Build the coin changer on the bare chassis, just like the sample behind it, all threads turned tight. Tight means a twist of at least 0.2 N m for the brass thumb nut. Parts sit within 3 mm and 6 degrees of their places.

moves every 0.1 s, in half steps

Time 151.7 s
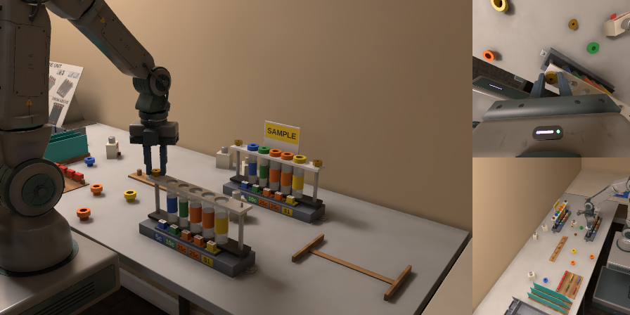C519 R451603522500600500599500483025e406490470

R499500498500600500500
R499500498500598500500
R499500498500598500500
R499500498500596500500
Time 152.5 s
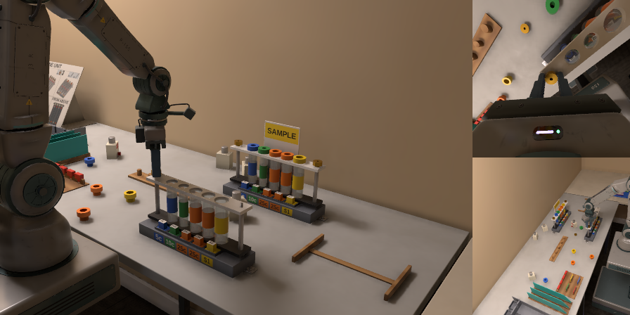C519 R451603522500600500516500401025e406490470

R499500498500548500500
R500500500500548500500
R500500500500550500500
R500500500500550500500
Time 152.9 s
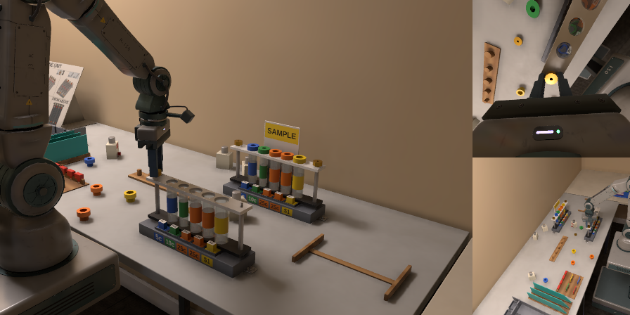C519 R451603522500600500479500402025e406490470

R500500500500548500500
R500500500500548500500
R500500500500550500500
R500500500500500500500
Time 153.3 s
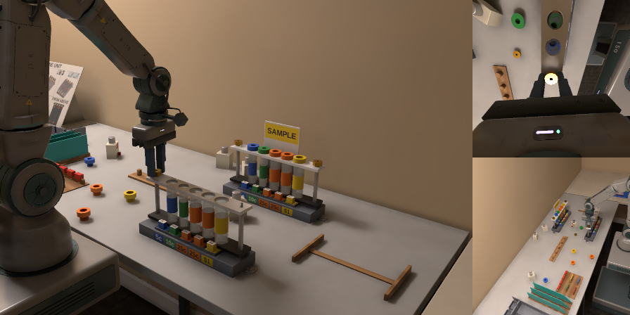C519 R451603522500600500446500416025e406490470

hold
hold
hold
hold
R500500500500502500500
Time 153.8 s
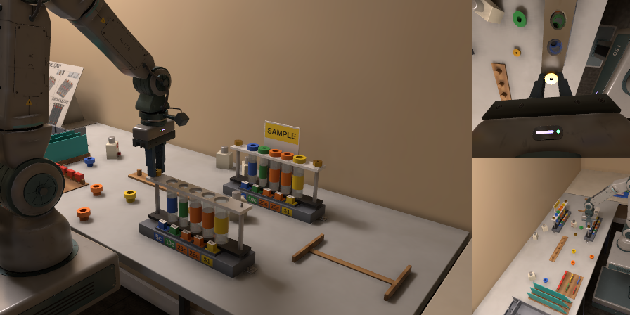C519 R451603522500600500454500411025e406490470

R500500500500508500500
R500500500500516500500
R500500500500522500500
R500500500500520500500
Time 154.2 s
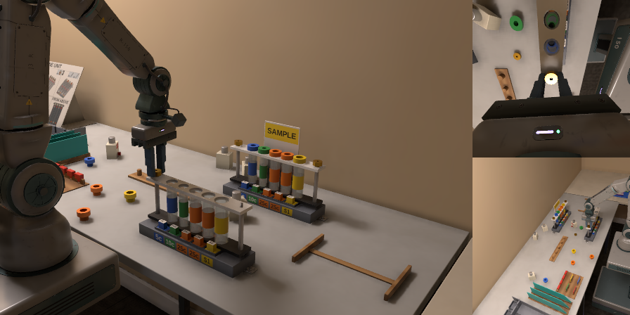C519 R451603522500600500443500418024e406490470

R500500500500512500500
hold
hold
R502500499500522500500
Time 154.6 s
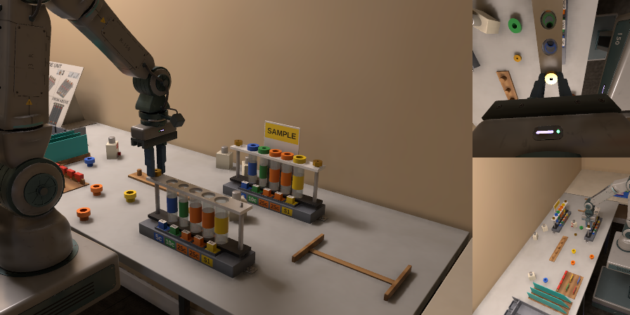C519 R451603522500600500439500421024e406490470

R502500499500544500500
R500500500500550500500
R500500500500552500500
R500500500500494500500
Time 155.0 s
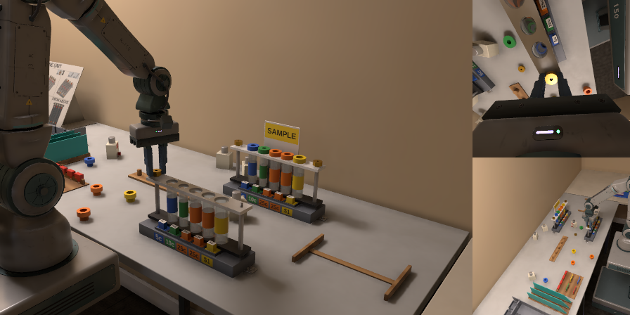C519 R451603522500600500417500445023e406490470

hold
hold
hold
hold
R500500500500508500500
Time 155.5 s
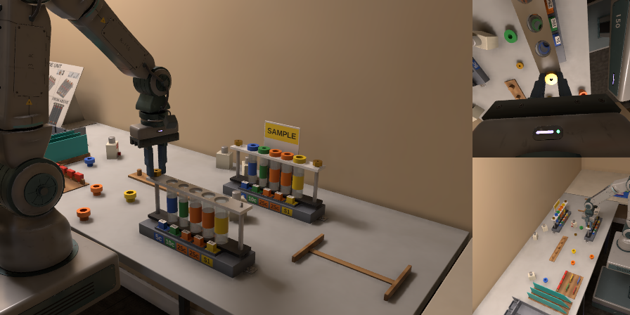C519 R451603522500600500424500435023e406490470

R500500500500516500500
R500500500500522500500
R500500500500522500500
R500500500500514500500
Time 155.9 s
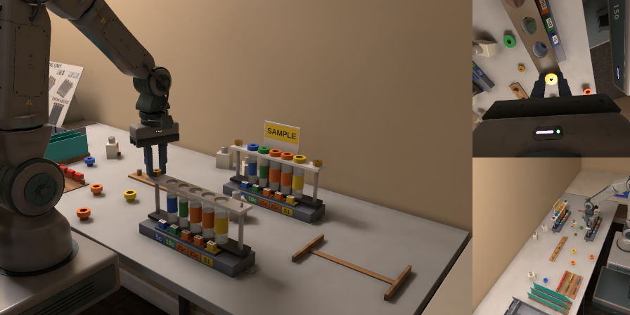C519 R451603522500600500416500445023e406490470

hold
R500500500500504500500
hold
hold
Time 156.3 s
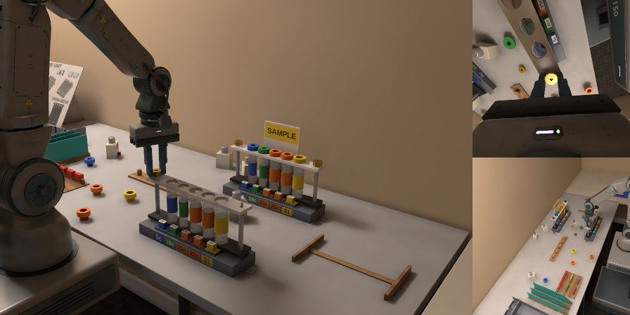C519 R451603522500600500415500447023e406490470

R500500500500502500514
hold
hold
hold
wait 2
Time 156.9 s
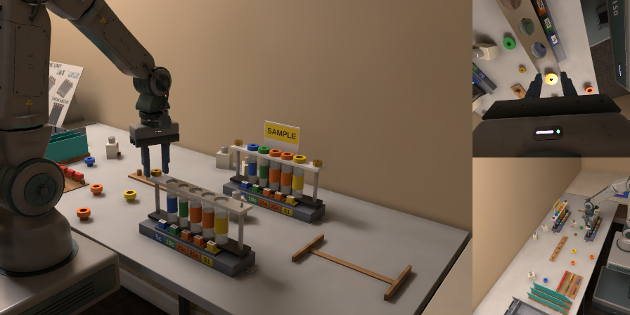C519 R451603522500600500415500448037e406490470

R505476503500492500500
R511456511500480500504
R521458524500458500500
R531474534500438500503
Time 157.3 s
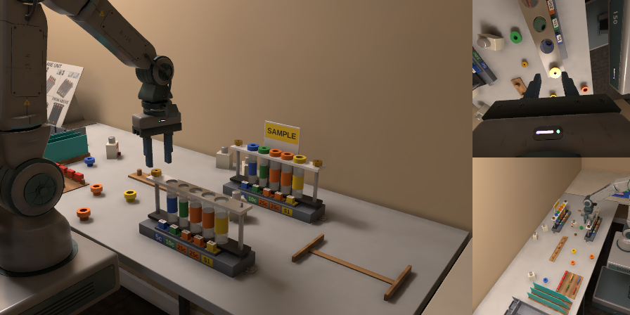C519 R453597524500600500425500434041e406490469

R538486542500430500500
R538492542500428500500
R536514540500426500500
R536544540501428502500
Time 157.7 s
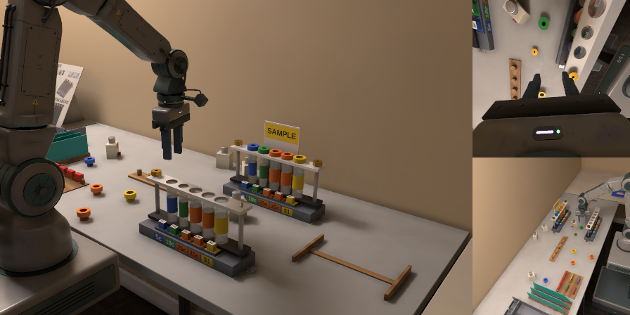C519 R461596533500600500469500405043e412491477

R534580537501434502500
R530606532500438500500
R528618529502442499500
R525616529502448499500
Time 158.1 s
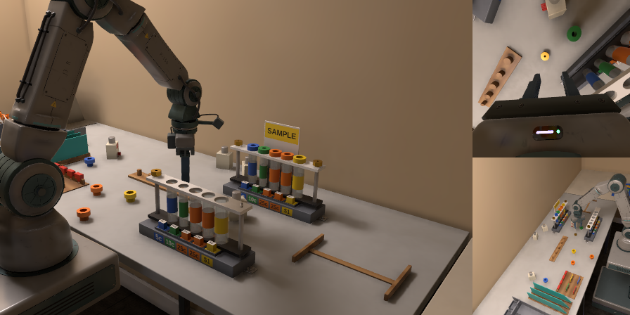C519 R468617541500600500516500401043e427499491

R519598521502462499500
R511574514502476499500
R505538506502488499500
R501512502500496500500
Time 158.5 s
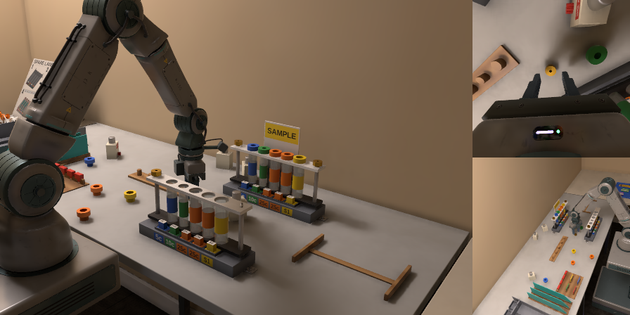C519 R471633544500600500536500407043e437507500

hold
hold
R501512502
R504526502
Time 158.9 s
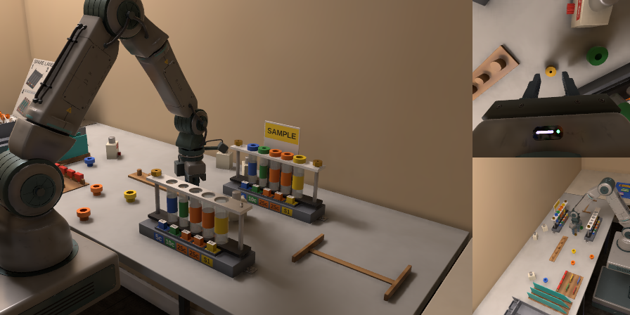C519 R471634544500600500536500407043e437507500

R504530502
R500526500
R499518498
R500512500
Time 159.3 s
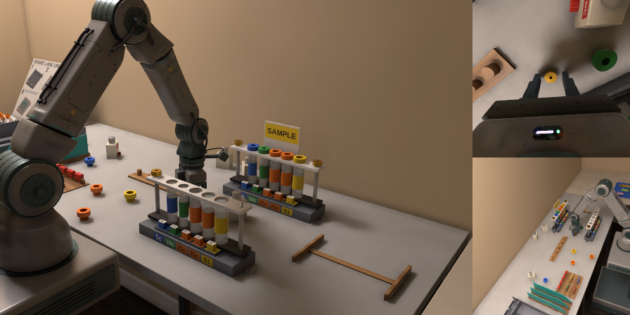C519 R472639544500600500536500407043e440510503

R500506500
hold
R500500500500500500471
hold
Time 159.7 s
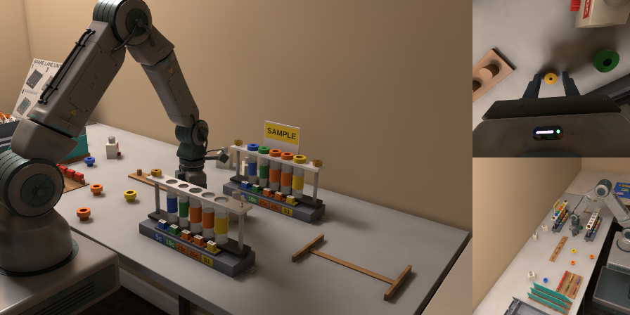C519 R472640544500600500536500407032e440511504

hold
hold
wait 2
R500480497500496500500
R504456492502490499500
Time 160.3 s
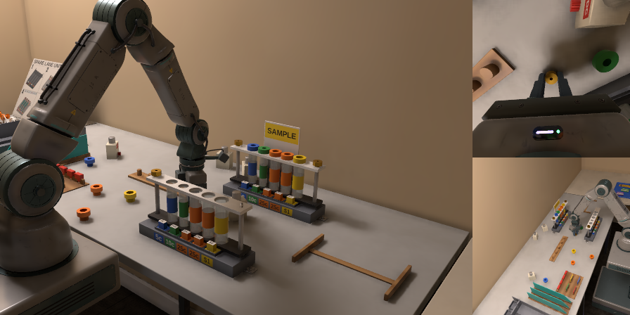C519 R472639544500600500537500407025e440510503

R511426479502474499500
R519404465500460500500
R521392458498452501500
R522392457498448501500
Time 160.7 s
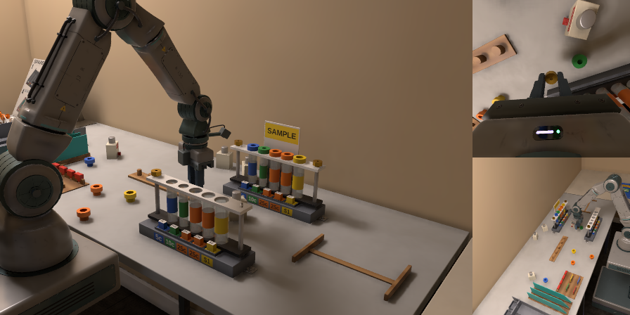C519 R475620538500600500560500420025e434501489

R523398454500444500500
R525408447500438500500
R528426445500434500500
R528446445500432500500
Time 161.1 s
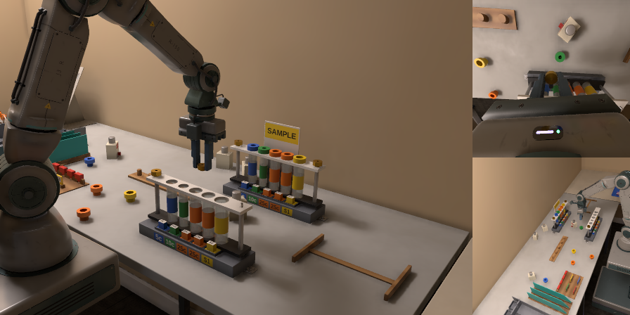C519 R479601528500600500586500449025e426494476

R528462445500432500500
R528474445500432500500
R530484444499430498500
R530492444499430498500
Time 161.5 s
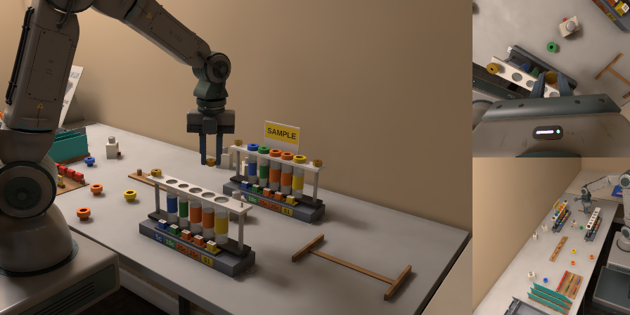C519 R486594515500600500600500504025e423493471

R527498443500432500500
R527500443500432500500
R527502443499432498500
R528502445499432498500
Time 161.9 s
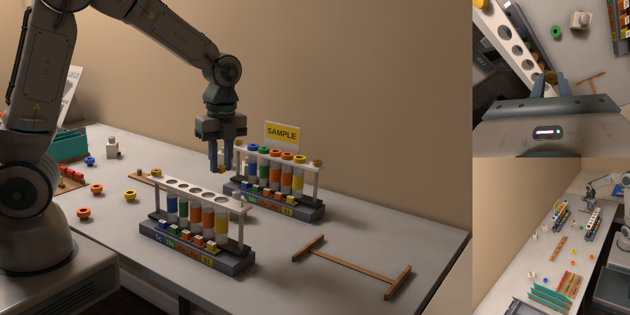C519 R492594502500600500585500552025e424493467

R528504445500432500500
R527506443500432500500
R527508443499430498500
R528508445499430498500
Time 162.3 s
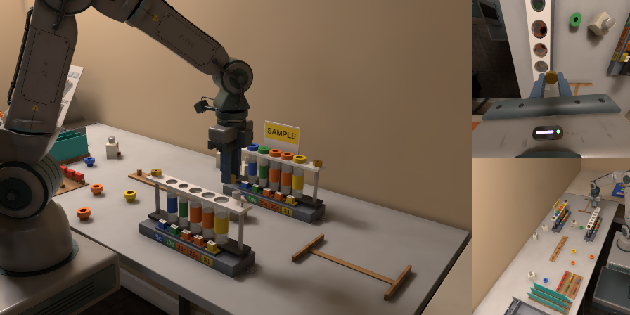C519 R498595490500600500549500587025e426493464

R528510445500432500500
R527512446500436500500
R516516462502454499500
R506520482500476500500
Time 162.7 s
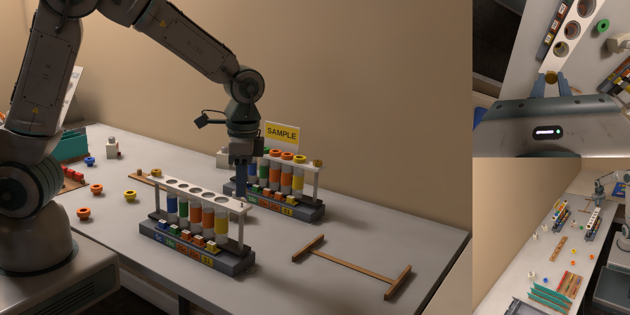C519 R504598480500600500506500600025e430495460

R502512496
R502504499500498500500
R500500500
hold
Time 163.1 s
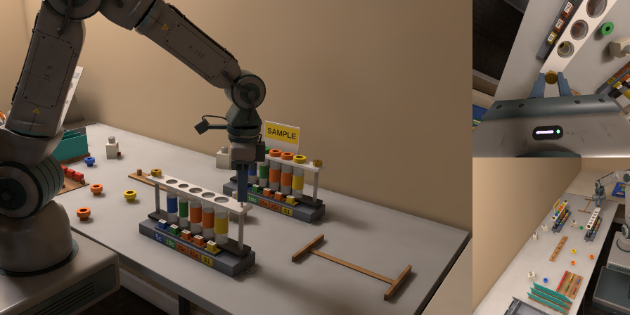C519 R504599479500600500502500600025e431495460

hold
hold
R499502498
R499504498
R499506498
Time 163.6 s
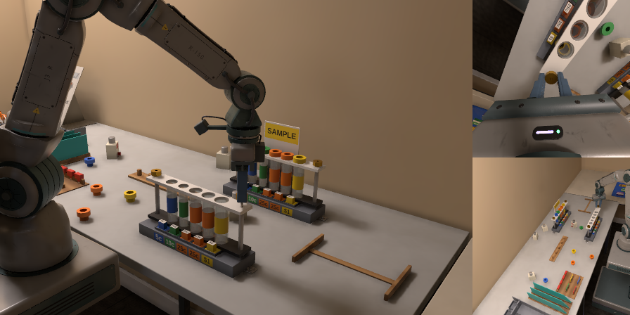C519 R504600479500600500502500600025e431495460

R499508498
R500508500
R502506499
R500506500
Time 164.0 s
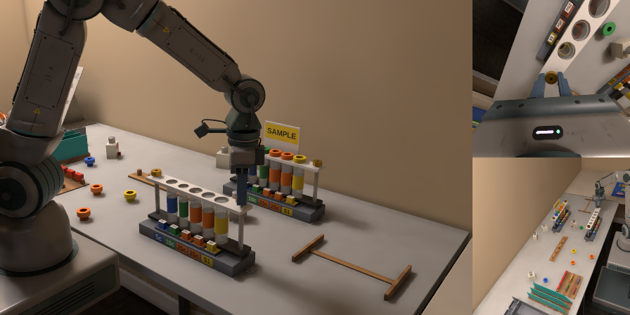C519 R504601479500600500502500600024e432495460

R500506500
R500504500
hold
R500500500
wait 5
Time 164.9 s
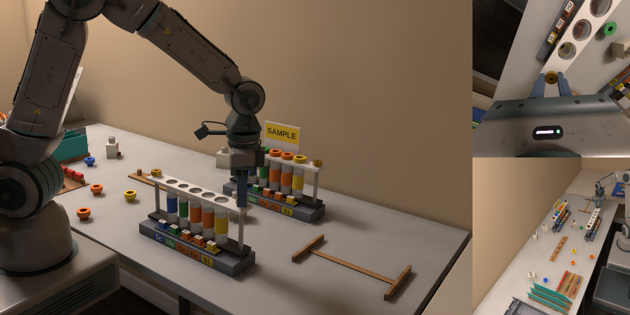C519 R504602479500600500502500600024e433496459

R500500500500546500500
R500500500500590500500
R500500500500608500500
R500500500500610500500
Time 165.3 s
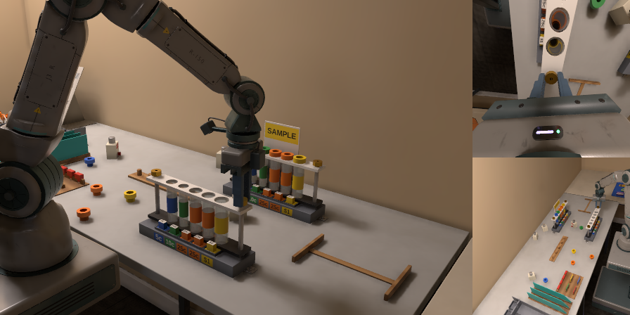C519 R504602479500600500553500585024e432495461

R500500500500610500500
R500500500500608500500
R500500500501608502500
R500500500501610502500
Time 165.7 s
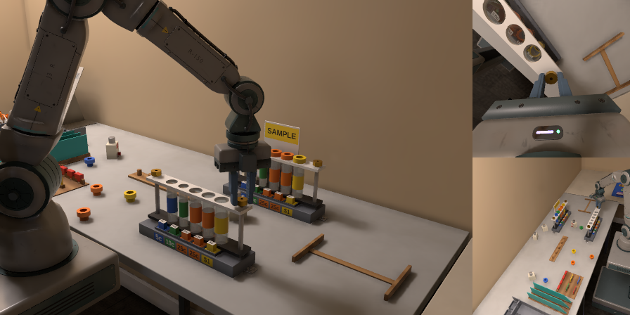C519 R504602479500600500598500520024e432495464

R500500500500610500500
R500500500500610500500
R500500500500610500500
R500500500500608500500
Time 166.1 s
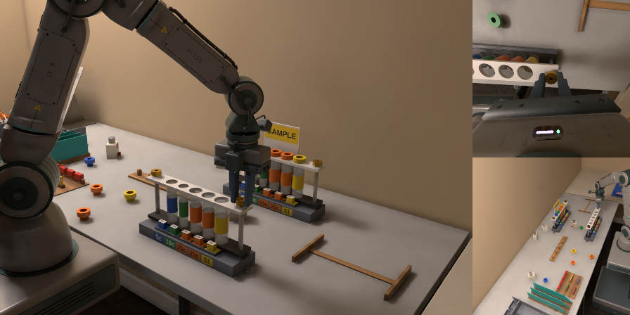C519 R504602479501600500581500442023e431495467

R500500500500608500500
R500500500500610500500
R502500499501610502500
R502500499501610502500
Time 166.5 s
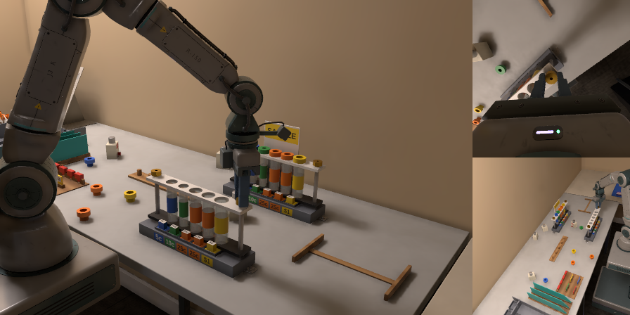C519 R504602479501600500523500403023e431495470

R502500499500610500500
R502500499500604500500
R502500499500580500500
R502500499500552500500
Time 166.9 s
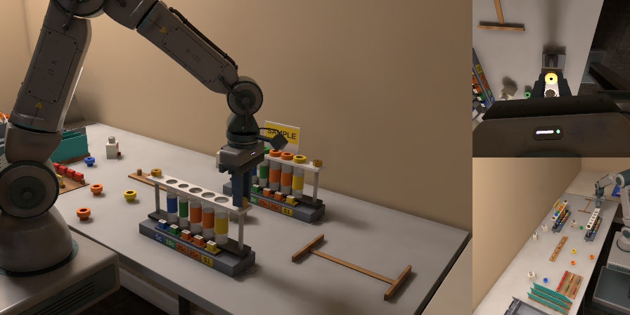C519 R504602479500600500444500417023e431496473

R502500499500540500500
R502500499500536500500
R502500499500536500500
R502500499500540500500
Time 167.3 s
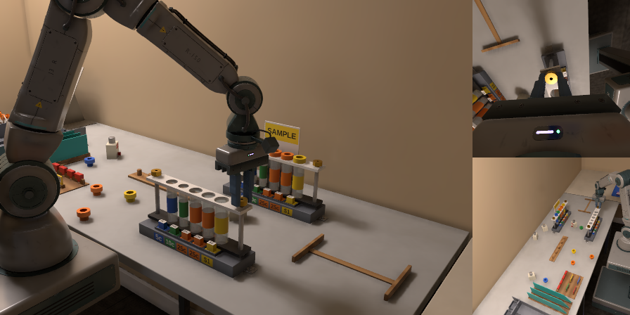C519 R504602479500600500423500436023e430496474

R502500499500566500500
R502500499500594500500
R502500499500606500500e499502508
R500502497500608500500
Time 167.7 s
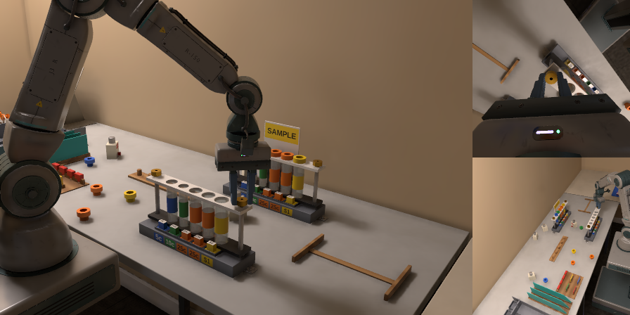C519 R504602479500600500400500493023e430496476

R500502497500610500500
R500502497500610500500
R500502497500610500500
R500502497500596500510
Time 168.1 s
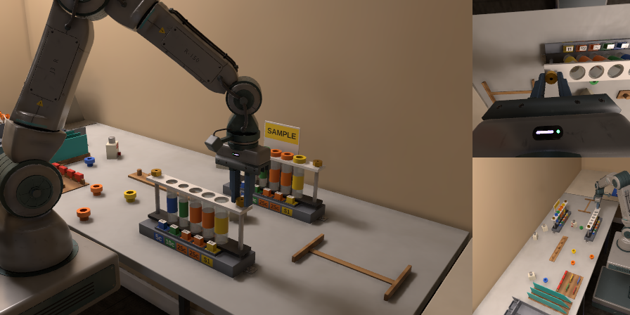C519 R504602479500600500427500568023e430497479

R500502497500520500500
R500500500500436500500
R498500501500396500500
R500500500500390500500
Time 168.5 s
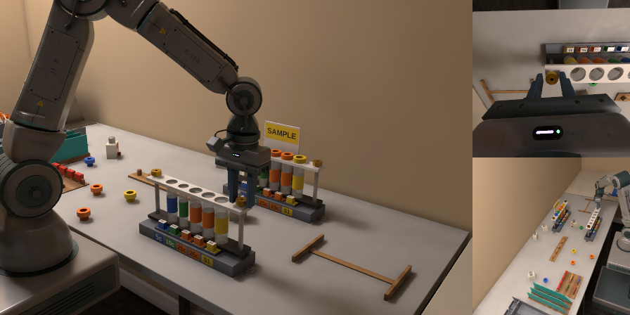C519 R504603479500600500412500548033e430496478

R500500500500390500500
R500498500500390500500
R498500501500390500500
R500500500500390500500
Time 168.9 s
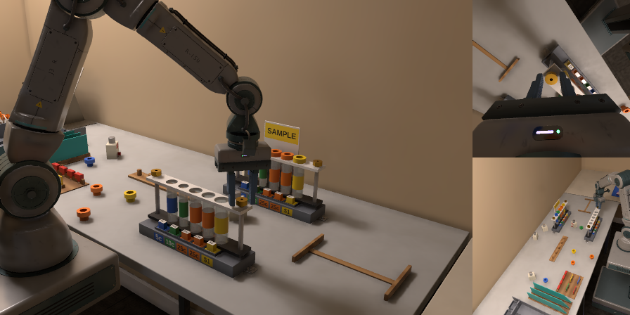C519 R504603479501600500405501469033e430496475

R500500500500390500500
R500498500500390500500
R500500500500390500500
R500500500500390500500
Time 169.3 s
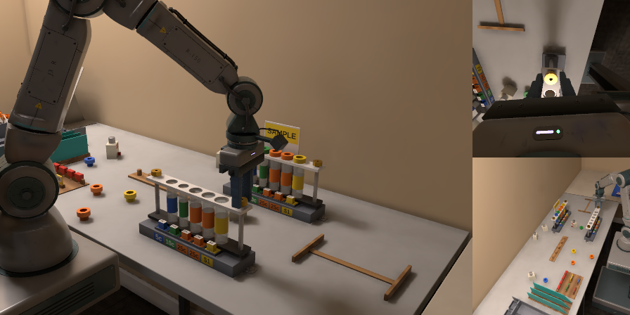C519 R504602479501600500458501409033e431496471

R500500500500390500500
R500500500500390500500
R500500500500390500500
R500500500500390500500
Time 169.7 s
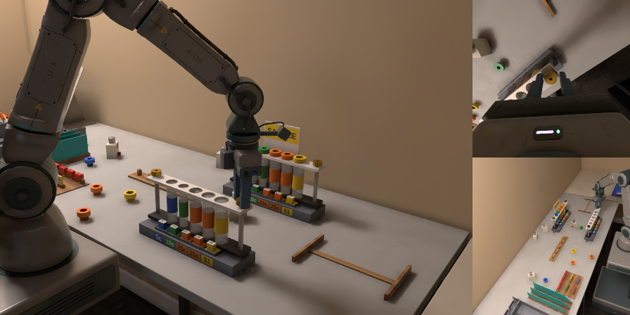C519 R504603479500600500538500408033e431495469

R500500500500390500500
R500500500499390498500
R500500500499390498500
R500500500500390500500
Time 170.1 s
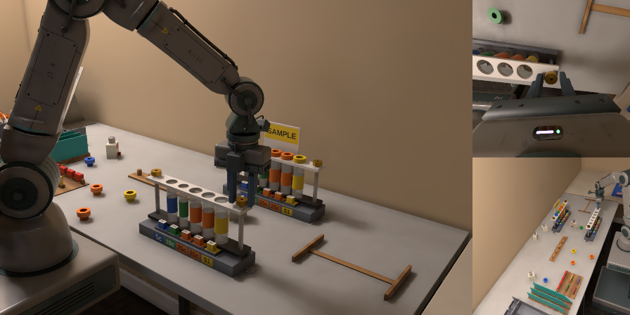C519 R504603479501600500590500456033e431495466

R500500500500390500500
R500500500500390500500
R498498501500390500500
R500500500500390500500
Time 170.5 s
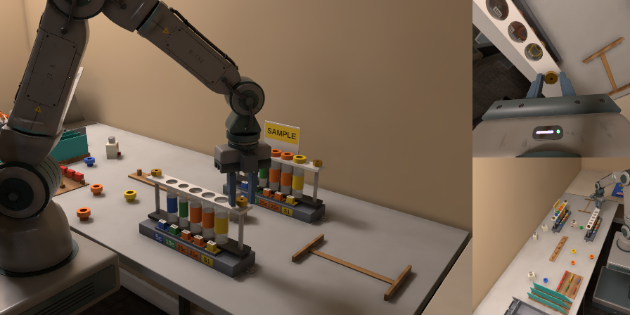C519 R504602479500600500589500545033e432495464

R500500500500390500500
R500500500500390500500
R500498500502390499500
R500500500502396499500
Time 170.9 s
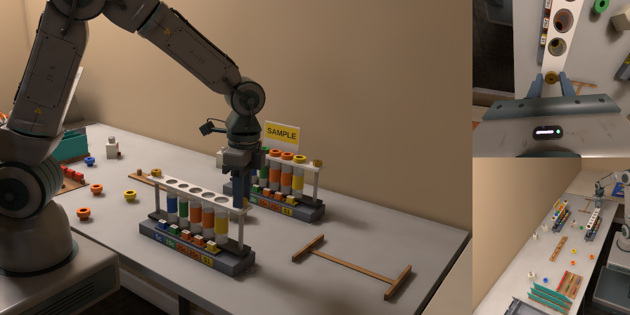C519 R504602479500600500528500596033e433496461

R500500500499434498500
hold
hold
hold
